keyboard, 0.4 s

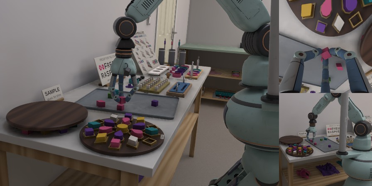R -48 288 946, 0 100 0, -95 0 31, 23, tips 0 -19 146, 17 10 146, -17 10 147. Base. Camera 365, 1 27 96, 100 -5 0

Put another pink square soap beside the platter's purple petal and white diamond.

> a46 f5 s69 q6 x15
